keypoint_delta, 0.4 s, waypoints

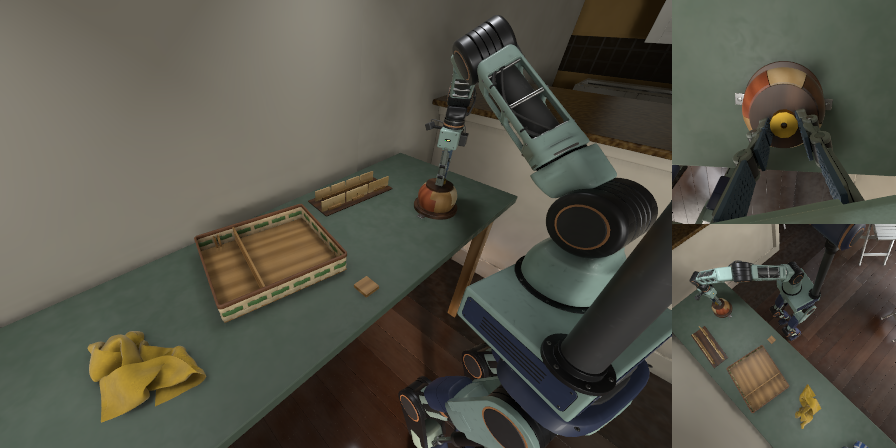R 375 512 968, 0 100 0, 49 0 87, 35. Base. Camera 643, -1 60 80, 100 1 0

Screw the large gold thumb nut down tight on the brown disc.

R497499498465499522530500480 B500500500
